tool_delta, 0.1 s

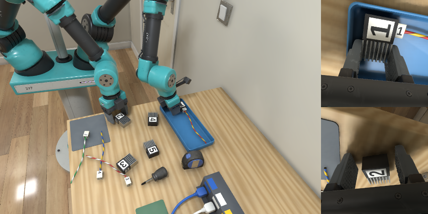R -148 633 580, 13 98 -12, 68 0 74, 62. L 87 628 630, 29 94 15, 42 1 -91, 39. Camera 652, 4 70 71, 100 -5 0

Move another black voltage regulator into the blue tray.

R500500500500500500460 L500500500500500500515
